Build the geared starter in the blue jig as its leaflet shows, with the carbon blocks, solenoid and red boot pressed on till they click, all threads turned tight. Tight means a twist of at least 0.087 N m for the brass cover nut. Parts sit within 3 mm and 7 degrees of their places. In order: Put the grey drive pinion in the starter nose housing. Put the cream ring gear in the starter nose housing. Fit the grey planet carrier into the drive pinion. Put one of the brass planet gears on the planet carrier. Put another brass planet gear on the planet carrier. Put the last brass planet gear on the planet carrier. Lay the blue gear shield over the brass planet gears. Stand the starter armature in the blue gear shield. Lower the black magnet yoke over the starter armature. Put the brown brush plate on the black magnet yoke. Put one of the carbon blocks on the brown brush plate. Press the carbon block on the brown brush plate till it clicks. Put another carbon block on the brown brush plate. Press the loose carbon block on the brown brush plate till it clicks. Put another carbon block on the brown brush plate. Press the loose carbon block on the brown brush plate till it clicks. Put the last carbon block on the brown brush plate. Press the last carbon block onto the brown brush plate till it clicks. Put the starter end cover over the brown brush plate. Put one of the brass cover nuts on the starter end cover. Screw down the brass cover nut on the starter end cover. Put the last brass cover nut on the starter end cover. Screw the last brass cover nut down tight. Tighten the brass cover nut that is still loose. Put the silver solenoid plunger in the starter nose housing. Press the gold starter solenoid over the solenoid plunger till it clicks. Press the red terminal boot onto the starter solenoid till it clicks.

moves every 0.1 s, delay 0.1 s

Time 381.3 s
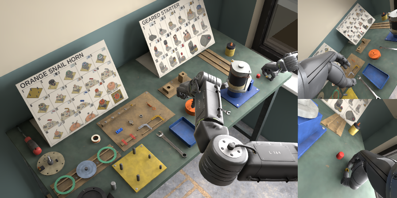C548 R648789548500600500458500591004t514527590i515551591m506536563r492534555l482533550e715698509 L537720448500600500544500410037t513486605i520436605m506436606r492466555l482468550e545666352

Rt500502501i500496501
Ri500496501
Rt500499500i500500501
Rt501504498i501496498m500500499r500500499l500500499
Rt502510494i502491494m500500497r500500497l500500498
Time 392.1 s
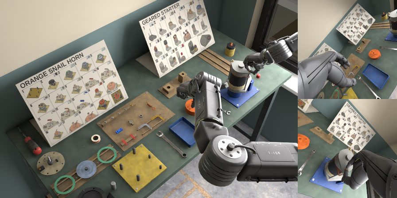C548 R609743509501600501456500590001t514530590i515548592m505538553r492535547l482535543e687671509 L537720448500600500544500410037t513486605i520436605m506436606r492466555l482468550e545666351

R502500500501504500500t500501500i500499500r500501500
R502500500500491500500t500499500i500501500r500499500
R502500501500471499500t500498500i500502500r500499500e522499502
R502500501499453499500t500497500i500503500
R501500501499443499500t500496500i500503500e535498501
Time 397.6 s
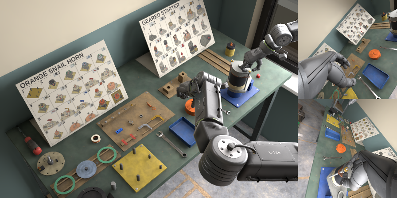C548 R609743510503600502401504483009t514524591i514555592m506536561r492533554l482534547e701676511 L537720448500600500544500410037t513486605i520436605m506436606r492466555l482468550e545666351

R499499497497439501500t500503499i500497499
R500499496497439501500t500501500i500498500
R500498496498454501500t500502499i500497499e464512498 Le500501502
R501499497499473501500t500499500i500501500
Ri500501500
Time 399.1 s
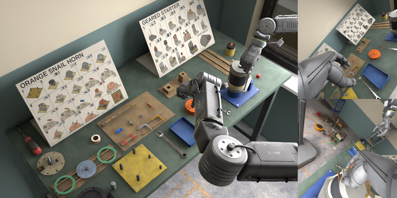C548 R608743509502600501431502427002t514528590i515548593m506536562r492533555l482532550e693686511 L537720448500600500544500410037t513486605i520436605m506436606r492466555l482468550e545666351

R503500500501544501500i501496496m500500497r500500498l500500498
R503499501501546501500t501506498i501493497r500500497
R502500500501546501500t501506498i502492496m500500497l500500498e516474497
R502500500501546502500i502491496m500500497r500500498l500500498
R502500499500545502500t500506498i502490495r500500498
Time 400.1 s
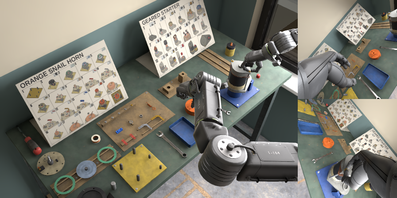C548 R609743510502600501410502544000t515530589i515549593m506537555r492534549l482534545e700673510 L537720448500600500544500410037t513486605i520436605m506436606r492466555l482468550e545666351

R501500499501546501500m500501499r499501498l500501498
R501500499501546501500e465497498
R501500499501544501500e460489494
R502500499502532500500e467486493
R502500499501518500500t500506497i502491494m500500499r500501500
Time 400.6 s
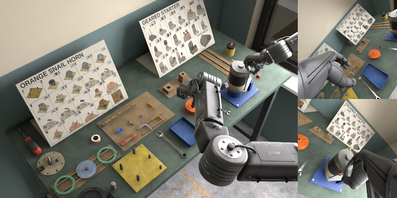C548 R609743510501600501455500590000t515530590i515548593m506537553r491535547l482535543e689672510 L537720448500600500544500410037t513486605i520436605m506436606r492466555l482468550e545666351

Rt500502499i501497498m500500499e490493497
R502500500500498500500t500499500i500501500m500500501r500500501
R502500501500479499500t500498500m500500501r500499500
R502500501500460499500t500497500i499502500e530499503
R502500501499445499500t500497500i499503500
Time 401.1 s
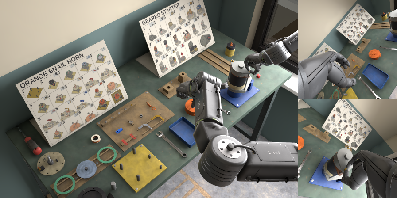C548 R609743510502600501453500588002t515529589i515549593m506537554r491535548l482535543e686669509 L537720448500600500544500410037t513486605i520436605m506436606r492466555l482468550e545666351

R501499500499440500500t500495501i499506500m500500501r500500501l500500501e540507503
R501499500499439500500t500497501m500499504l500499503
R500499501499441501500i500503499m500499506r500499505
R498498501499443501500m500499506r500499504l501498504e514517503
R497497501499445502500m499500505l500500503e508533505
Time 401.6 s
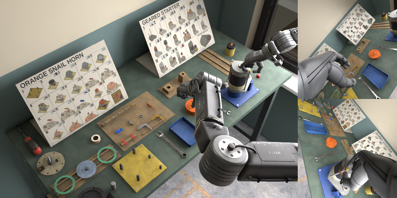C548 R609743510504600501402503522008t515525590i514555592m506536558r492534550l482534545e699670510 L537720448500600500544500410037t513486605i520436605m506436606r492466555l482468550e545666351

R498498501498444501500r500500502
R500499500498442501500r500500502l500500502
R500498498497439501500t500501500i500499500r500500503l501499502
R500498496497438501500t500505498i501495498m500500499r500500501l501499501
R500498496497448501500t500501499i500498499m501500500r500500502l500500501e462515499
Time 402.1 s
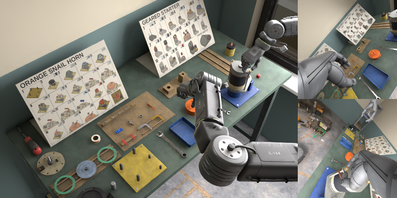C548 R609743510503600502419504442008t515525590i515555592m505536562r492533554l482533549e698683512 L537720448500600500544500410037t513486605i520436605m506436606r492466555l482468550e545667351

R500499496498468501500t500504498i501495498m500500499r500500499l500500499
Rt500499501i500501501m500500501r500500501l500500501
Rt500501500i500498500l501500500
Rt499498501i499502501l500500501
R501499500
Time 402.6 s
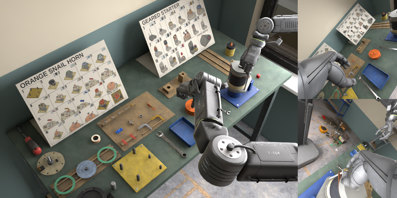C548 R608743509501600501446501416004t515527590i515552591m505536562r492533555l482533550e689687511 L537720448500600500544500410037t513486605i520436605m506436606r492466555l482468550e545666351

Rt500501501i500498501
R501499500500499500500t500504501i500496501
hold
R501500499500501500500t500504500i501495500
R501500499501504500500t500501500
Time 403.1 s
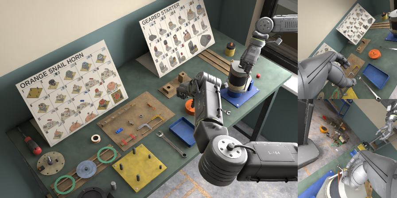C548 R608743510501600501446501416001t514530591i515550592m505536562r492533556l482533550e688687511 L537720448500600500544500410037t513486605i520436605m506436606r492466555l482468550e545666351

R502500499501516500500t501502498i501496497r500500499
R502500499501529500500t501506496i501493495m500500498r500500498l501500498
R503500500501540501500t502509495i502491494m500500497r500500497
R503499500500544501500e528487500
R503499500500546501500t501510495m500500497r500500498l501500498
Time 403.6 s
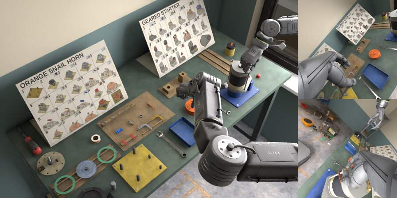C548 R608743510502600502421503439000t515530590i517548592m505536560r492533553l482533548e695686512 L537720448500600500544500410037t513486605i520436605m506436606r492466555l482468550e545666351

R502500499501546501500i500490494m500500497r500500498
R502500499501546501500r500500498l500500498e510474497
R502500499501545502500m500500497r500500498l500500498
R502500499500545502500
R502500499500545502500t502509496m500500497r500500498l500500498
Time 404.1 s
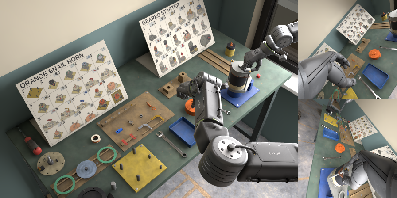C548 R609743510503600501400502509000t514531590i515549592m505536556r492533550l482533546e702675511 L537720447500600500544500410037t513486605i520436605m506436606r492466555l482468550e545666351

R502500500501546502500
R501499500502546502500e484501501
R501499500502547502500m500501499r500501499l500501499
R501499500501546501500e471500500
R501500499501546501500e465497498
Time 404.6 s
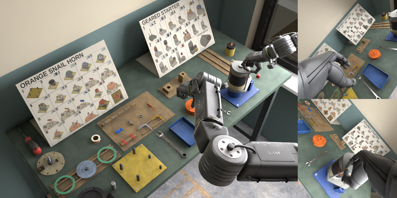C548 R609743510502600501428501569000t515530590i515549592m505537553r492534549l482534544e696675511 L537720448500600500544500410037t513486605i520436605m506436606r492466555l482468550e545666351

R501500499501543501500e462488495
R502500500502532501500r500501499l500501499e468486494
R502500500501518500500t501507497i501492496
Rt500502499i500497499l501500500
R502500500500498499500t500499500i500501500r500499501l500499501e499496499
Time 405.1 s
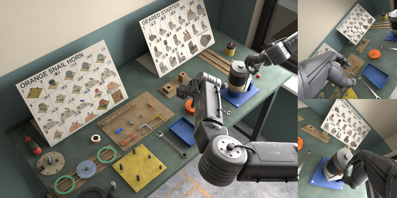C548 R609743509501600501462499593000t515530590i515549592m505537553r492535548l482535543e685671509 L537720447500600500544500410037t513486605i520436605m506436606r492466555l482468550e545666352

R502500501500479499500t500498500e515497501
R502500501499459499500t500498500i500503500
R502500501499445499500t500497500i500503500e539500503
R502499501499440500500t500495501i500505500m500500501r500500501l500500501
R501499501499440500500t500496500m500499505r500500503l500500502e529504501
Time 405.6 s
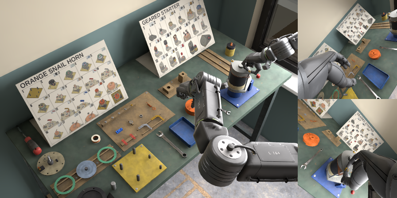C548 R609743510503600501419502559005t515527590i515552592m505537553r492534549l482534544e696670510 L537720448500600500544500410037t513486605i520436605m506436606r492466555l482468550e545666351

R500499500499443501500m500499506l500500503
R498498501499445502500i499501500m500499506r500499503l500500502e512517503
R498497501499446502500i499500500m500500505r500500502
R498498501498445501500r500500504l501499503
R499498499498442501500
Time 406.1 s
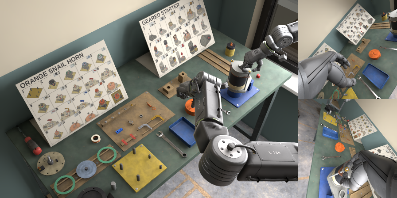C548 R609743510503600502402504482008t515524590i514555592m505536561r492533553l482533547e701676511 L537720448500600500544500410037t513486605i520436605m506436606r492466555l482468550e545666351

R499498497497439501500t499501500i500498499
R500498496497437501500t500504499i501495498r499501500
R500499496498446501500t499501500i500499499r499500500
R500499497498466501500t501504499i501496499m500500499r500500499
Rt500499501i500501501m500500501r500500501
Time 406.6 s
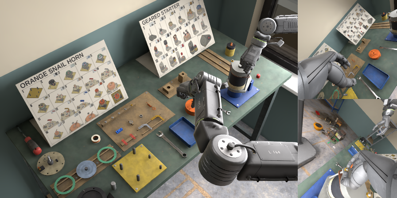C548 R608743510501600501442502419005t514526590i515552591m505536562r491534555l482533550e691686511 L537720448500600500544500410037t513486605i520436605m506436606r492466555l482468550e545666351

R501499499500495500500
hold
hold
R501500500500505500500t500502500i500498500
R501500500500508500500t500505500i500495500e505496501
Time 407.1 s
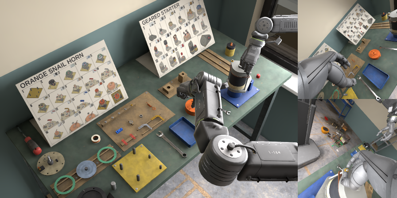C548 R608743509501600501448501414006t515526591i515553592m505536563r492534556l482533550e688687511 L537720448500600500544500410037t513486605i520436605m506436606r492466555l482468550e545666351

R501500499500509500500
R502499499501509500500t500504500i501495500
R502499499501518500500t500498500i500499500
R502499499501530500500t501502498i501496498m500500499r500500499
R502499499500539501500t501506496i501493496m500500497r500500497l500500498e527487500
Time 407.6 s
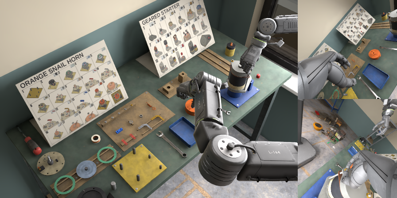C548 R608743510502600502433502425001t514529591i515549592m505536563r492534556l482533550e691686511 L537720448500600500544500410037t513486605i520436605m506436606r492466555l482468550e545666351

R502499500501544501500t501509495i502491494
R502499500501545501500m500500497l501500498
R502499500501546501500t501509496i502489494m500500497r500500498l501501498
R502500499500546501500r500500498
R502500499500545502500m500500497r500500498l500500498
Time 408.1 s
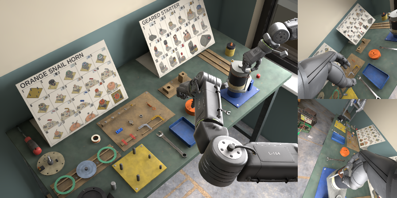C548 R609743510503600502401503488000t515530589i517549592m505536558r492534552l483534547e701676511 L537720448500600500544500410037t513486605i520436605m506436606r492466555l482468550e545667351

R502500498501545502500r500500498l500500498
R502500499501545501500
R502500499501546501500m500500498r500500498l500500498
R501499499502546502500e481501501
R501499499502546502500
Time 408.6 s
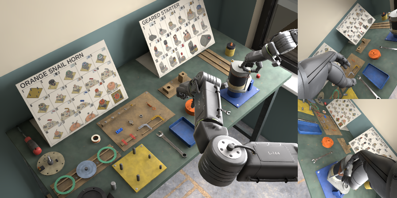C548 R609743510503600500411502546000t515530590i517549592m505536555r492533550l482533544e700672510 L537720448500600500544500410037t513486605i520436605m506436606r492466555l482468550e545667351

R501499499502546501500m500501498r500501498l500501499
R501500499501546501500e463498497
R501500499501544500500e461489494
R502500500501532500500e467485492
R502500500502518500500t501506498i501491495r500501500l500501500
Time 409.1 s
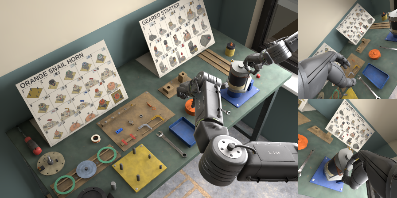C548 R609743509501600500461500592000t515530590i517548592m505537553r492534548l482534543e685669509 L537720448500600500544500410037t513486605i520436605m506436606r492466555l482468550e545666351

Rt500502499i500497498l500501500
R502500500501498500500t500499500i500501500r500499500l500499500
R502500501500479499500i499502500r500499500l500499500e515497502
R502500501499459499500t500498500i500503500
R502500501499445499500t500497500i500503500e543508506
